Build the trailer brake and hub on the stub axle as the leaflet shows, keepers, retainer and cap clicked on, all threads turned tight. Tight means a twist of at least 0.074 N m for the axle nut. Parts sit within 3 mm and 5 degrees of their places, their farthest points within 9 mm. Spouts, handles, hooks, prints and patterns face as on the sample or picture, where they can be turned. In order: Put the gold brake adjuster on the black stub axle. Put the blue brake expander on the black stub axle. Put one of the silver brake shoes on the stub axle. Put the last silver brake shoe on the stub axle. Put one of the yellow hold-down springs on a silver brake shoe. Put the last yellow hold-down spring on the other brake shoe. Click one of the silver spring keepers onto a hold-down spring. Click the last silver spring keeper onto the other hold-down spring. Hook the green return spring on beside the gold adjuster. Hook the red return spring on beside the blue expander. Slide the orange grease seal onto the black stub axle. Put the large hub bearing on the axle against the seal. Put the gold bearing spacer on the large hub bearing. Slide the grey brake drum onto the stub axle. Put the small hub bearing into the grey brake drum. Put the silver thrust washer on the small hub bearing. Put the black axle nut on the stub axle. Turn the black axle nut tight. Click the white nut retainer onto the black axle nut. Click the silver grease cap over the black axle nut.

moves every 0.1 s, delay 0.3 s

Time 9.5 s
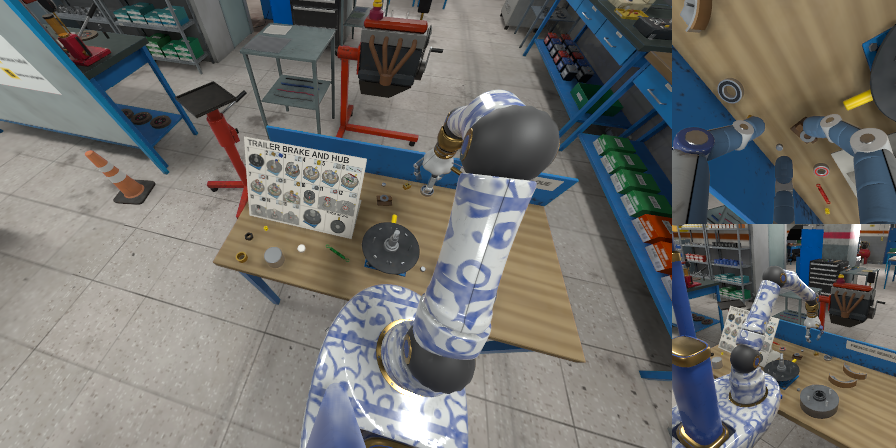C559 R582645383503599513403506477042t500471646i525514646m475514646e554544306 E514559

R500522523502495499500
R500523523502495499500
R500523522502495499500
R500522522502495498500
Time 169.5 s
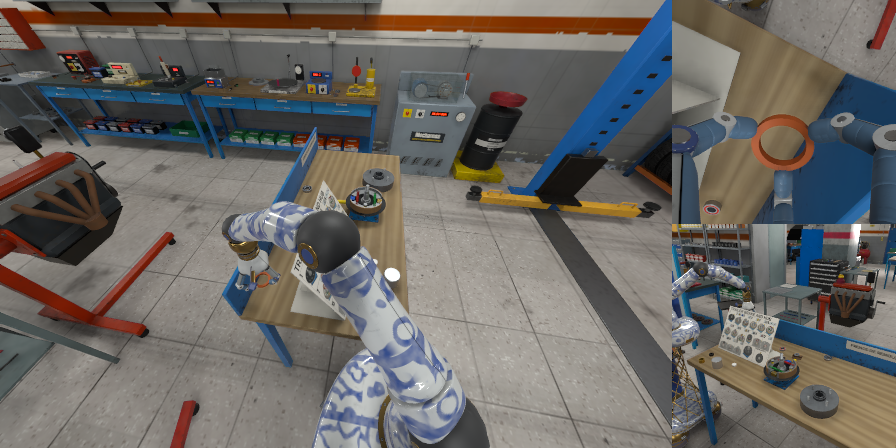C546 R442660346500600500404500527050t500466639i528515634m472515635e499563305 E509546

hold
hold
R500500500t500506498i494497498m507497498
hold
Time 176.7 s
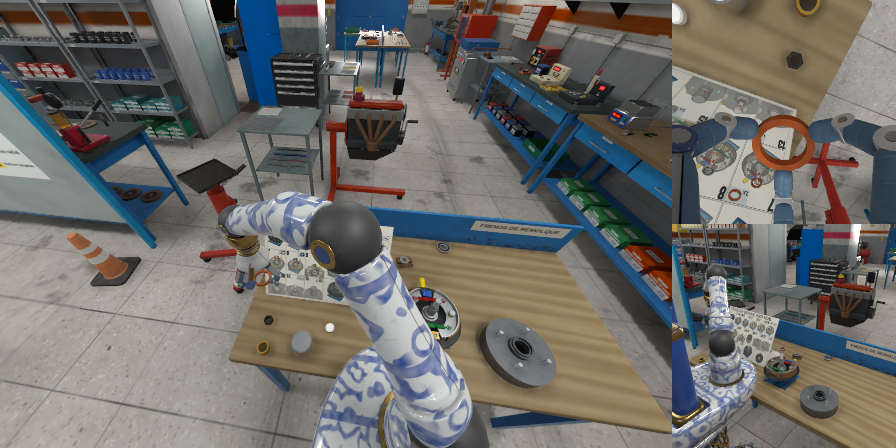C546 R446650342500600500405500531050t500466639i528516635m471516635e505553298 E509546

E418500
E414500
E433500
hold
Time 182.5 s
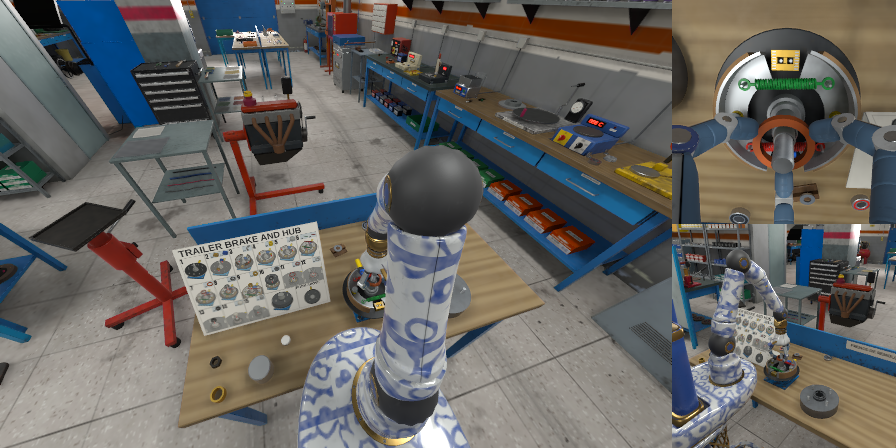C546 R533663346504600499404504526050t500467639i528517636m472516635e527535299 E485546

hold
hold
hold
R500500501501500500500
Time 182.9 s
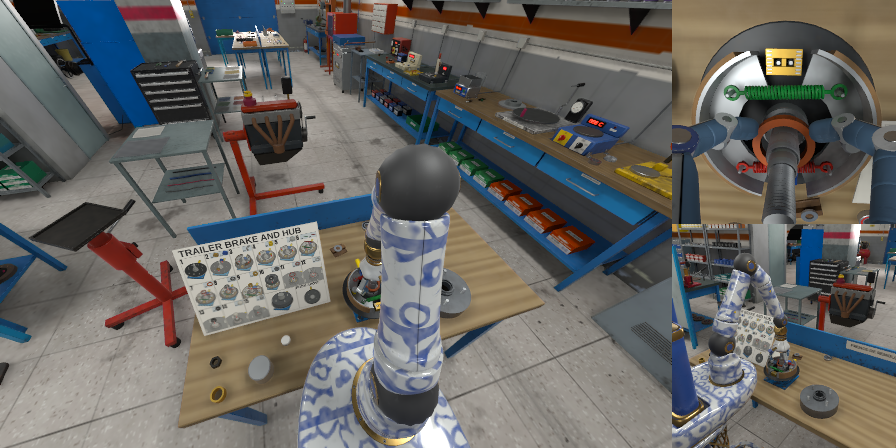C546 R533671346504600499404504526050t500467639i528517636m472516635e526538306 E485546

R500502500505500502500
R500504499509500503500
R501505499507500502500
R500504500
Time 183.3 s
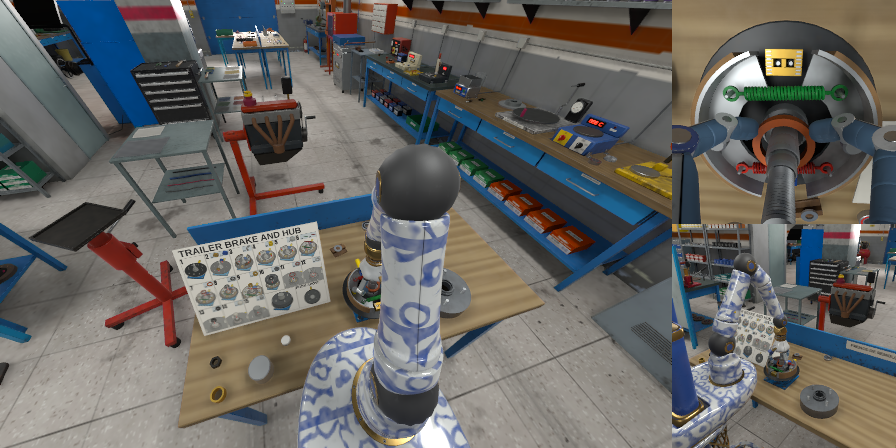C546 R533671346504600500404503526050t500467639i528517636m472516635e526538306 E485546

hold
hold
hold
R500499500t500504498i497498499m504498499
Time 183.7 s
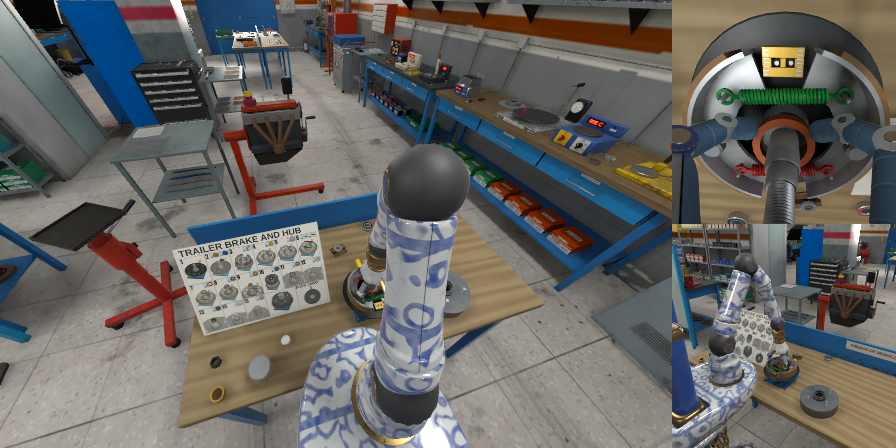C546 R533673346501600508403499526050t500467639i528517636m472516635e528538305 E485546

R500498500t500501500i499500500m501500500
R500497500t500499501i501500501m499500501
R500496500t500498502i501501502m499501502
R501497500498500500500t500497503i502501503m498501503
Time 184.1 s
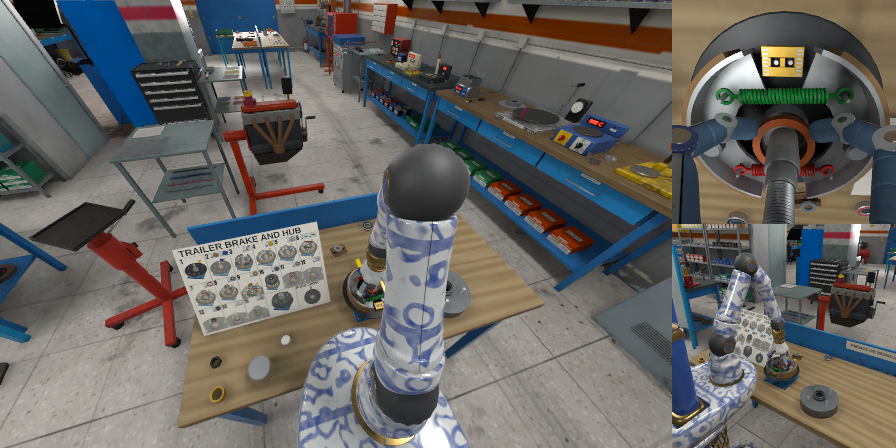C546 R533672346501600508403499526050t500467638i528517636m471517636e528538305 E485546

R501498500496500501500i501501503m499501503
R500499501494500501500e497503505
R500498502494500501500t500500499i501500501m499500501
Rt500499498i501500500m499500500
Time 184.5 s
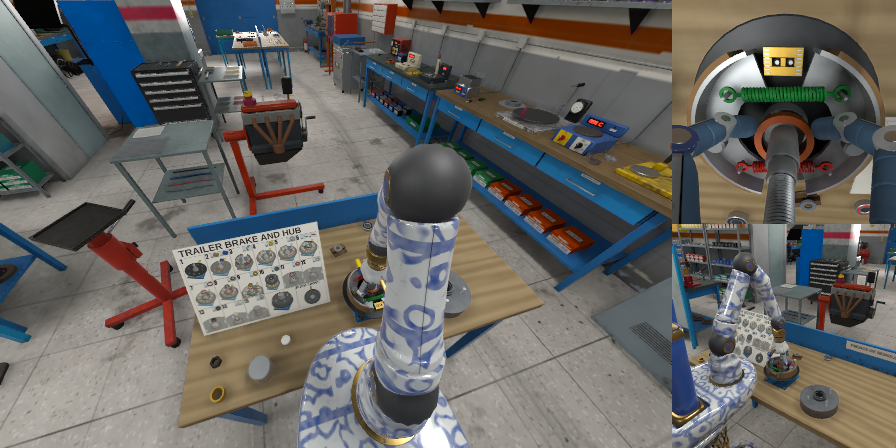C546 R533671346501600506403500526055t500464641i530518638m469518638e528537304 E485546

hold
Ri501501500m499501500
Rt500503496i497498494m504498494
Rt500511493i492495493m509495493
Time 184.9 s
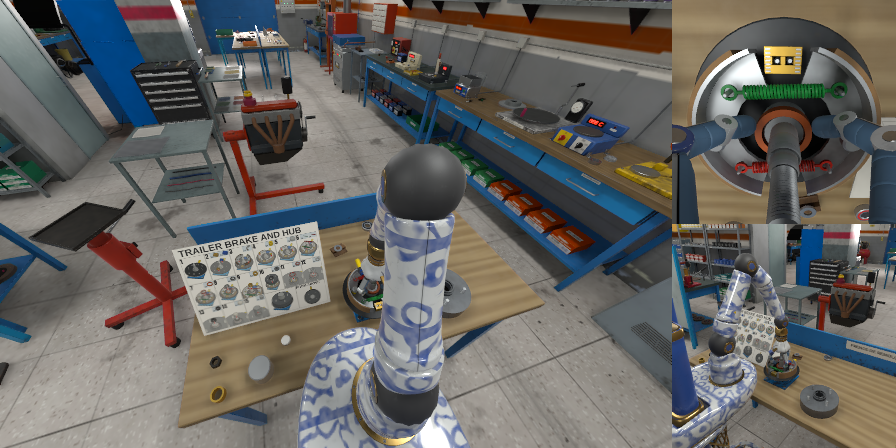C546 R533670346500600500403500526057t500463640i531518640m468518639e528538306 E485546

Rt500511493i491494494m510494494
Rt500508496i497498498m503498498
R500499500i497499499m503498499
Rt500500501i497498498m503498498
Rt500500501i487493493m513493493
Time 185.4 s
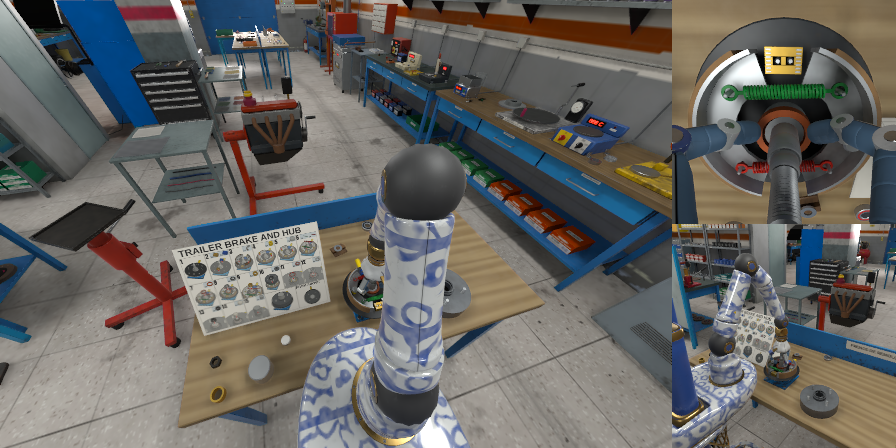C546 R533671346500600500403500526039t500473633i524514633m476514633e528538306 E485546

Rt500494501i498499500m501499500
Rt500501499
Rt500502499i504502503m495503504
Rm497502502
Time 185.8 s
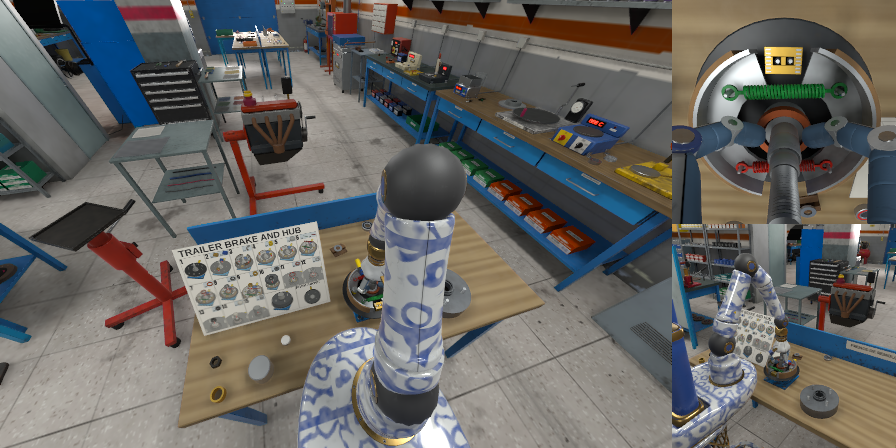C546 R533670346500600500403500526033t500474634i521512631m480511631e528538306 E485546

hold
hold
R500501500
hold
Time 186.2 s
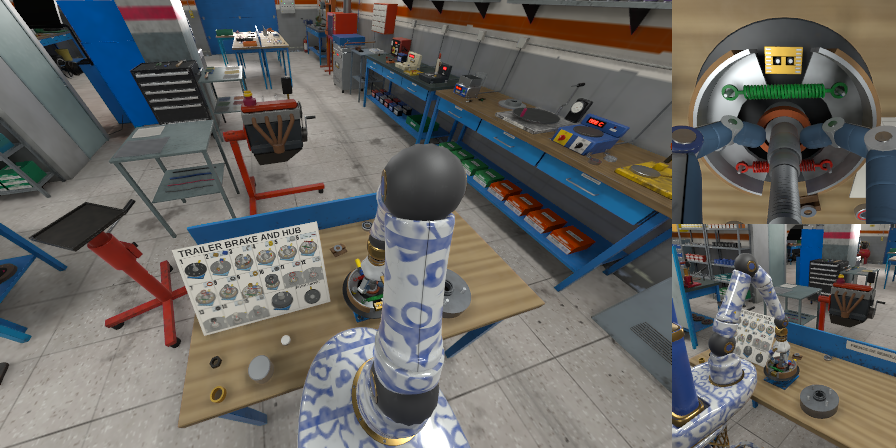C546 R533670346500600500403500526034t500474633i521512633m479512633e528538306 E485546

hold
R500501500
R500504500
R500507500
R500508499
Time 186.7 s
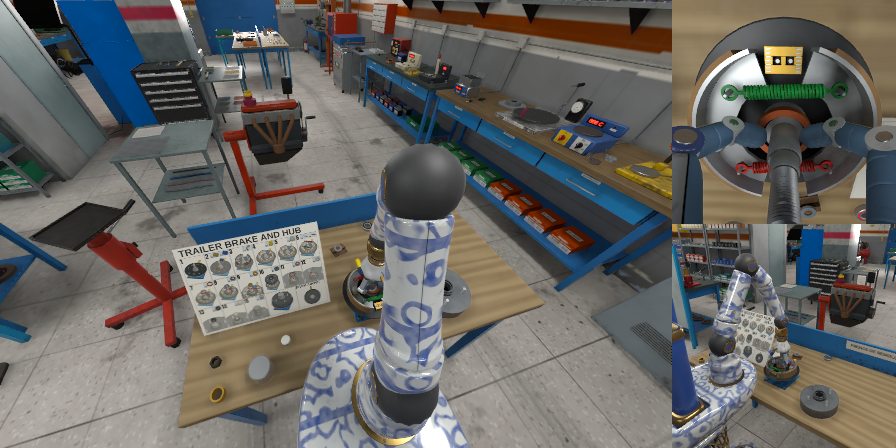C546 R533671346500600500403500526034t500475633i522512633m478512633e528538306 E485546

R500507500
R500507500
R500507500
hold
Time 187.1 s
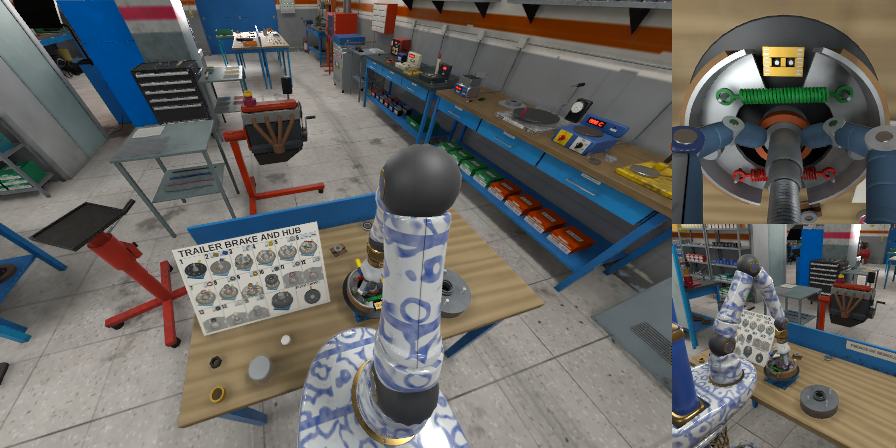C546 R533673346500600500403500526034t500475633i521512633m478512633e528539308 E485546

R500506500
hold
Rt500500501i501501501
R500503500m497502503
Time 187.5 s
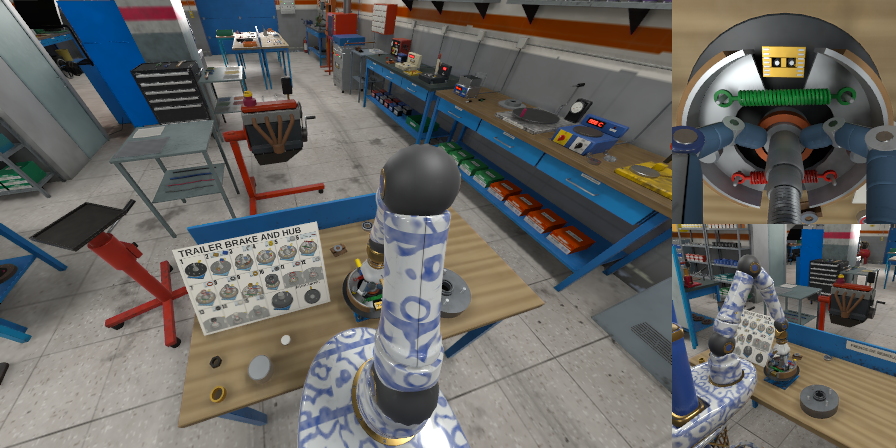C546 R533674347500600501403499526032t500475632i521512632m480512631e528540309 E485546

R500499500
R500492500m497502503
R500484500
R500478500m499500500
R500475500m501499499
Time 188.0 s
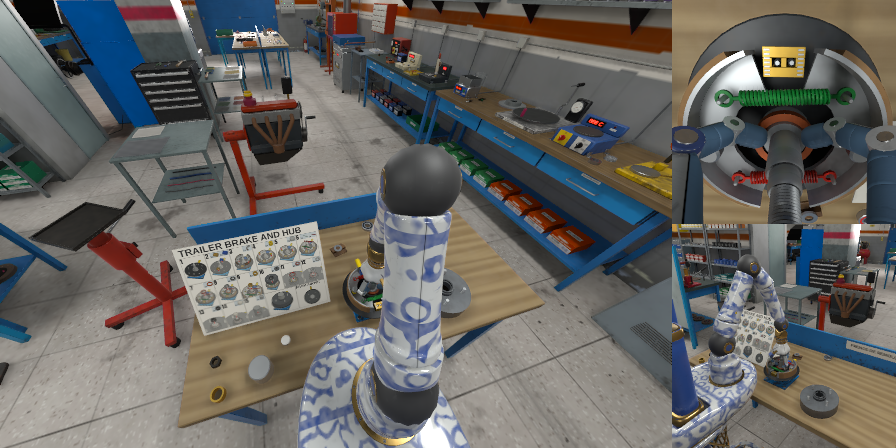C546 R533673346500600501403499526034t500475633i522513633m478513633e528539309 E485546

R500480500
R500490500
hold
R500500500
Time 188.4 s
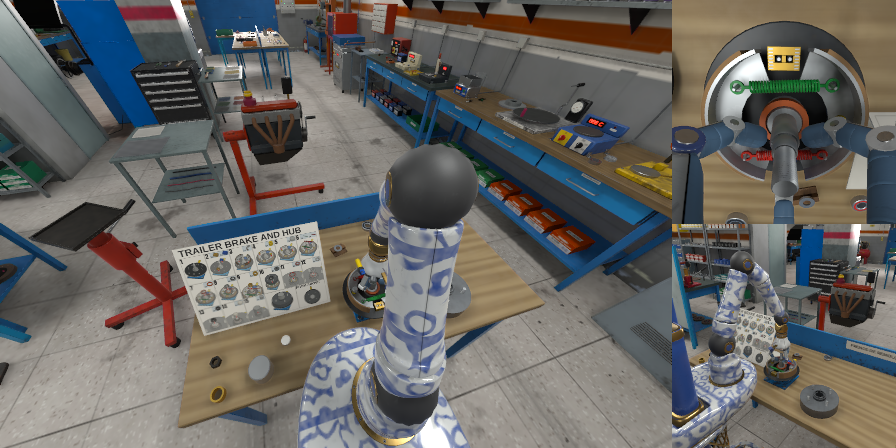C546 R533664346500600501403500526035t500475633i522513633m477513633e528536301 E485546

hold
Rt500498502i501501502m498501502
Rt500486509i512507510m488507510
Rt500469515i530517516m470517516
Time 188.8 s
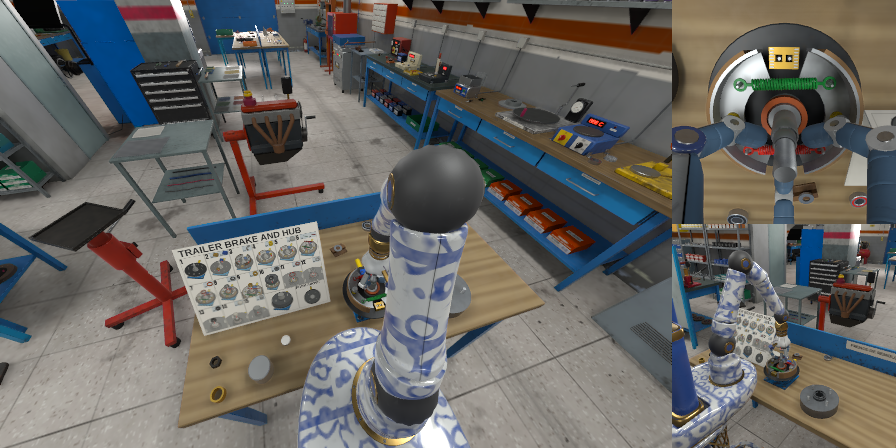C546 R533663346500600500403500526034t500475633i522513633m478513633e528535299 E485546

Rt500453512i541523512m459524512
Rt500456504i537521504m463522504
Rt500471499i524514498m476514498
hold
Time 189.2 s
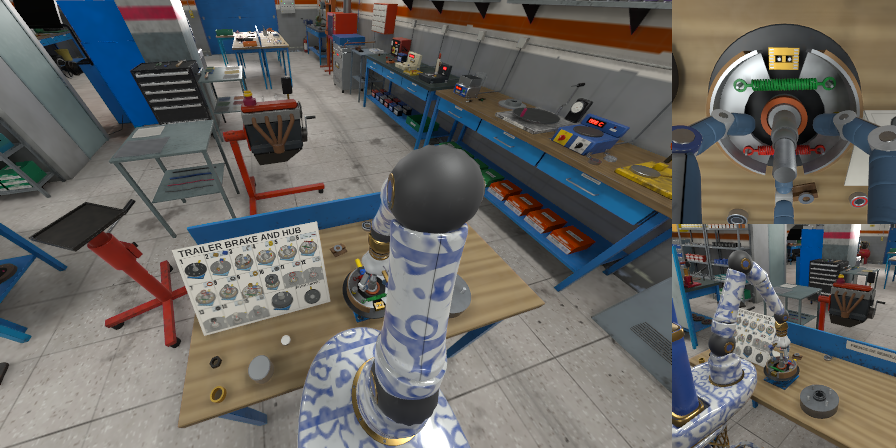C546 R533663346500600500403500526075t500455645i540523646m460523646e528535299 E485546

hold
hold
R500488500
R500475500
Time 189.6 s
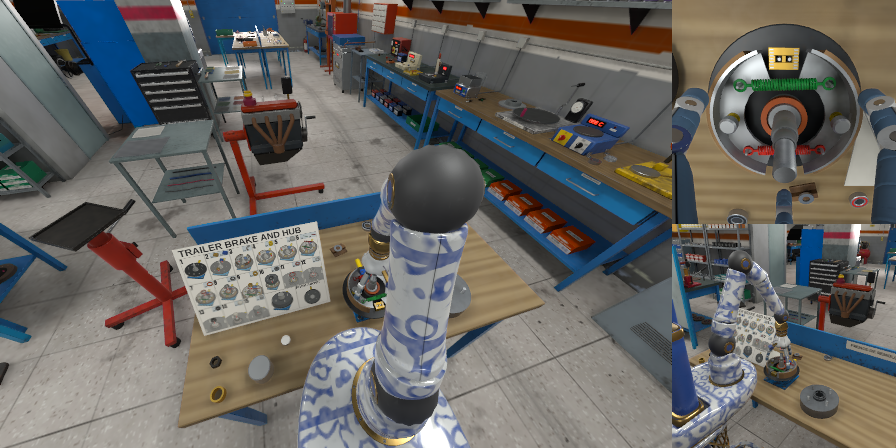C546 R533663346500600500403500526142t500418647i570541647m430541647e528535299 E485546

R500468500
R500469501
R500474507500502500500
R501482513500504500500
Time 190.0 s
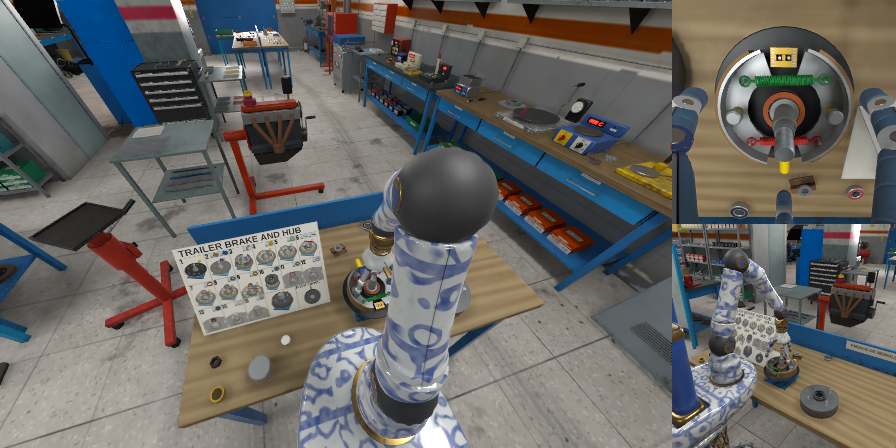C546 R533657346500600500403500526142t500418647i571541646m429541647e528533295 E485546

R502495522500506500500
R503507528501509500500
R503512530501510500500
R503512530501510501500t500503500i497498500m502499500
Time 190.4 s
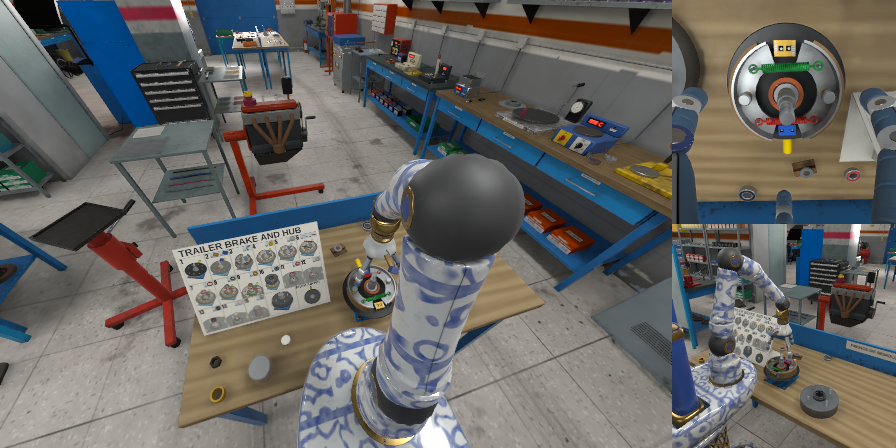C546 R534647350500600501405500530142t500418647i571541646m429541647e529531288 E485546

R502512530502510501500t500509500i492496500m507496500
R503513530502510500500t500512500i489494500m510494500
R503512530502511500500t500511500i490494500m510494500
R502512529501511501500t500508500i490494500m509495500
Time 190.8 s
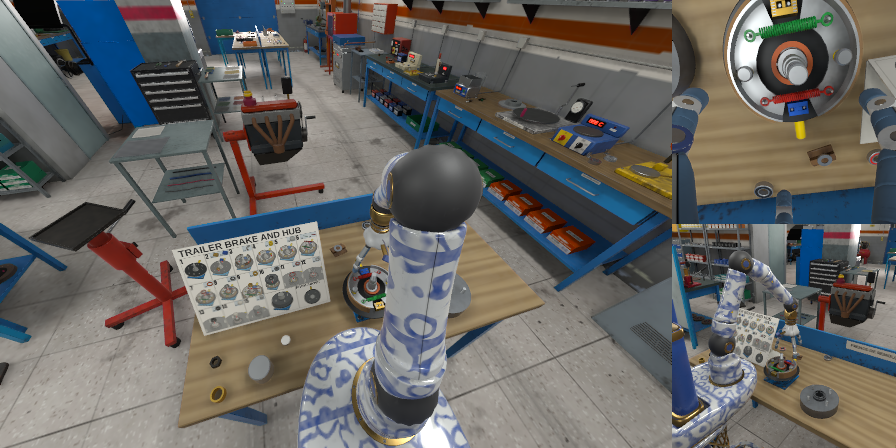C546 R535652362499600501410499543142t500419647i569540647m430540647e528535300 E485546

R502512529501510501500t500506500i490494500m509495500
R502512530502510500500t500505500i490494500m509494500
R503512530502510500500t500505500i490494500m509495500
R503511530502510501500t500507500i490494500m509494500
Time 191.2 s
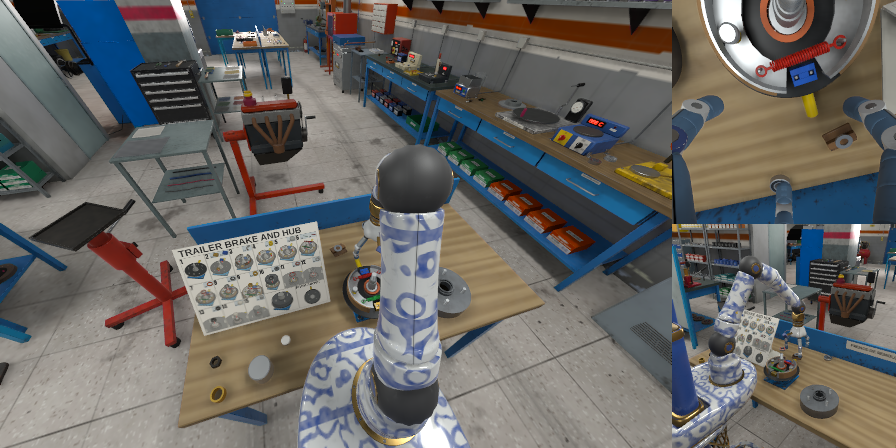C546 R536657375499600502417498556116t500433647i556533647m442533647e527541311 E485546

R503511530502510501500t500508500i490494500m510495500
R502512529502510501500t500509500i496497500m510494500e495519522
R502512529501510501500t500508500i496497500m504498500
R502512530502510501500t500508500i497498500m504498500
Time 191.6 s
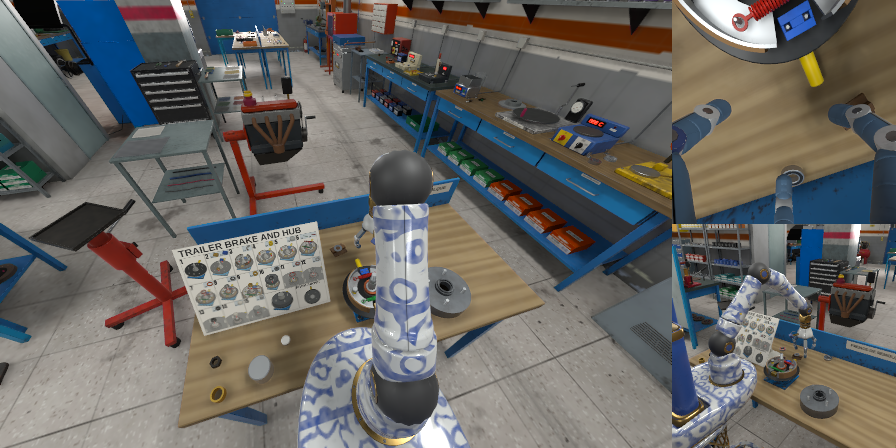C546 R537662388499600504427496568094t500440647i545526647m453527647e526548321 E485546

R503512530502510500500t500508500m503498500
R503512529502510500500t500499500i499500500m501499500
R502512529501511501500t500508498i487493497m513492497
R502512529501511501500t500503500i499500500m501499500
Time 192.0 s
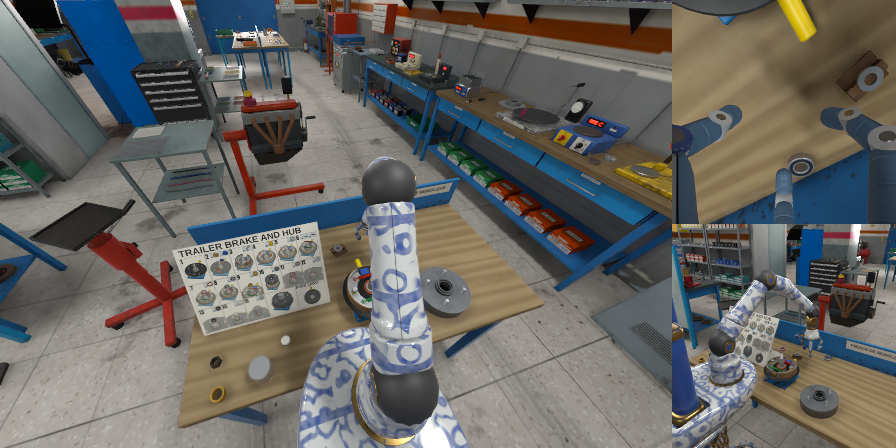C546 R538667400498600506437494578079t500450647i540522647m460523647e525557331 E485546

R503512530502510501500t500507499i493496499m507496499
R503511530502510501500t500501500i505503501m495503501
R503512530502510501500
R502512530502510501500
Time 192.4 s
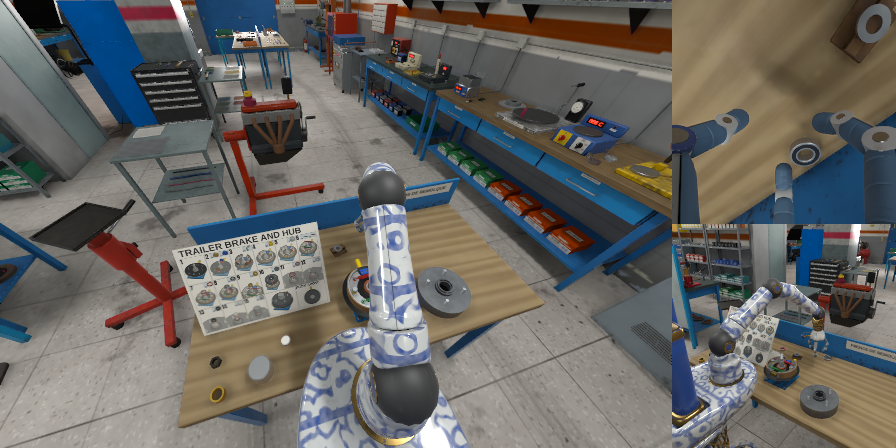C546 R539672412498600507450494586065t500456646i533519646m466519646e525568339 E485546

R502512530502510502500
R502512529502510502500
R502515525501508501500
R501516519501506501500
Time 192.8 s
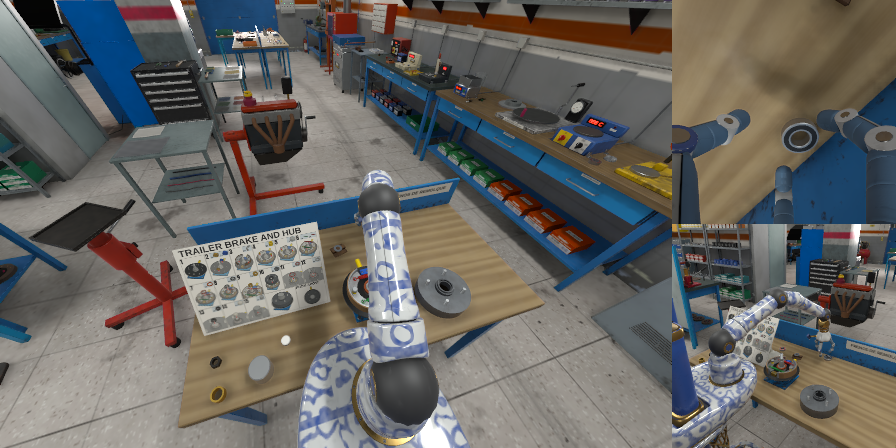C546 R541677425498600508464491593070t500457646i537521646m463521647e526581346 E485546

R501511511
R501504504
hold
hold
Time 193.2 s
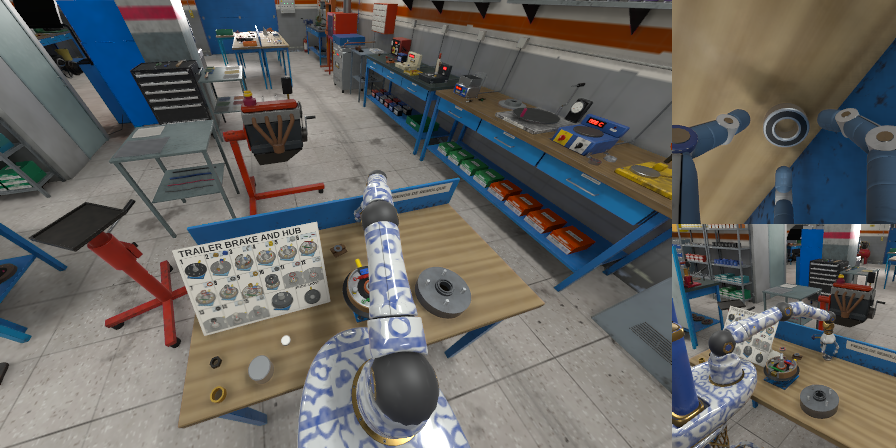C546 R542683434497600509474490596070t500457646i537522646m463521647e530597351 E485546

R510495492499500499500
R521490484498501499500
R526486480497501499500
R524488482
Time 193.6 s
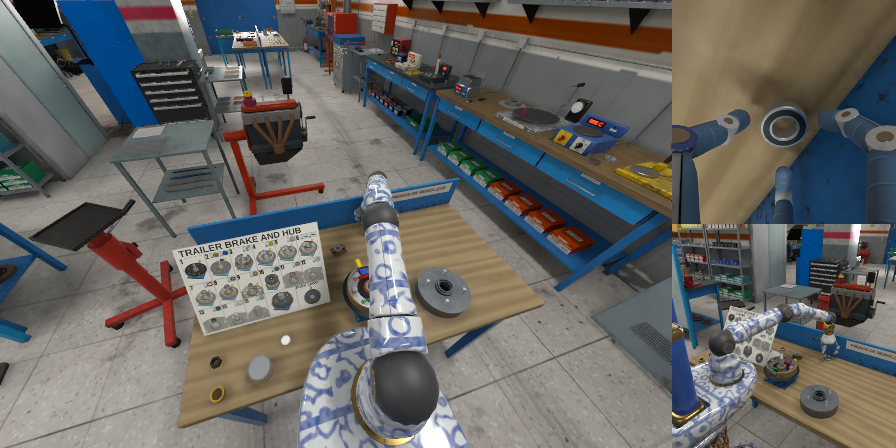C546 R542683435497599510474490596070t500457646i537522646m463521647e531599352 E485546

R515493489498500499500
hold
hold
hold
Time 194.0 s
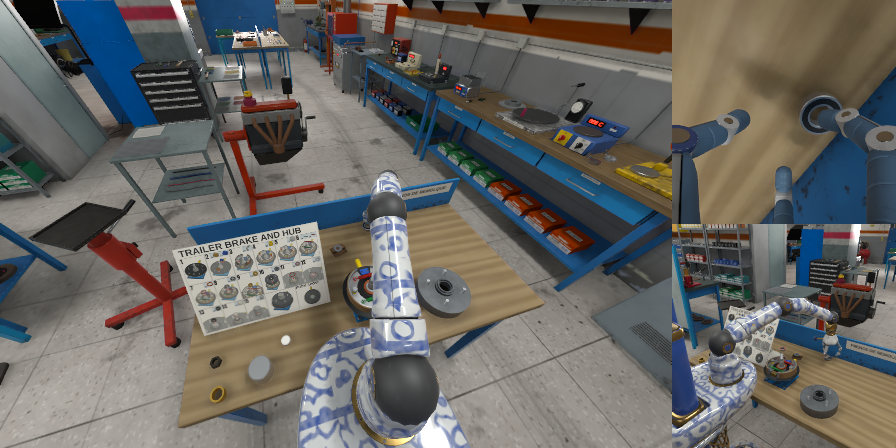C546 R552679427498600507475493597070t500457646i537522646m463521647e533590349 E485546

hold
B506504500
B515511501
B523516502
B524517502
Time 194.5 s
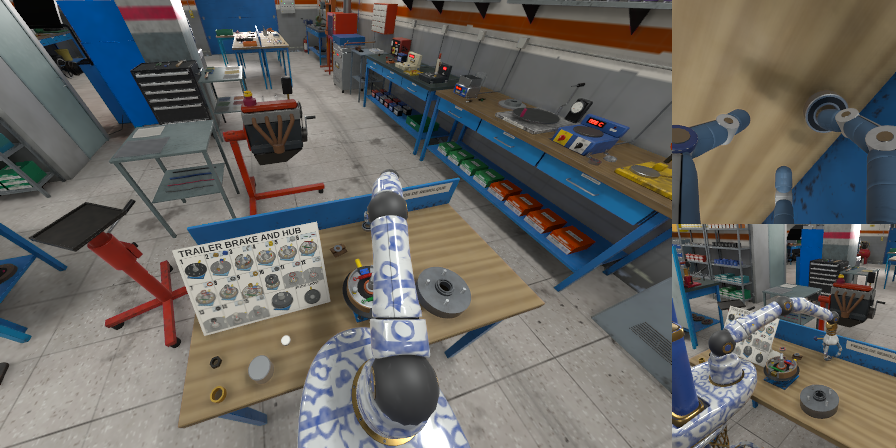C546 R552678427499600506475494597070t500457646i537522646m463521647e533589349 E485546

B519513502
hold
hold
hold
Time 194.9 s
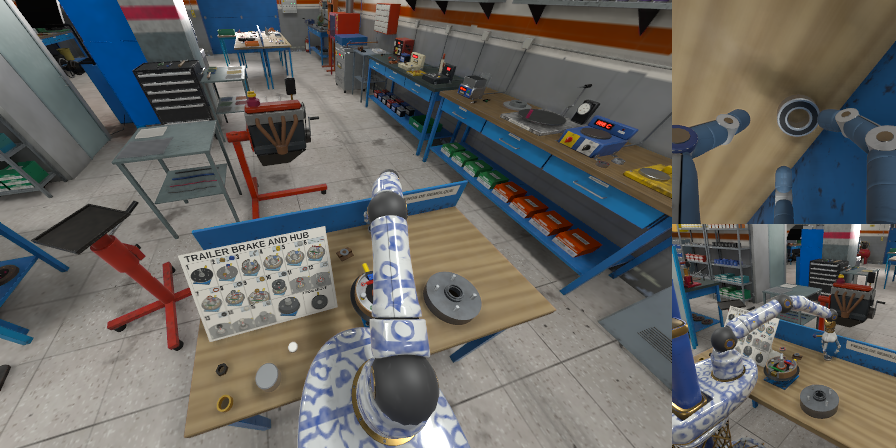C546 R552679427499600506475494597070t500457646i537522646m463521647e533589349 E485546

hold
hold
hold
hold
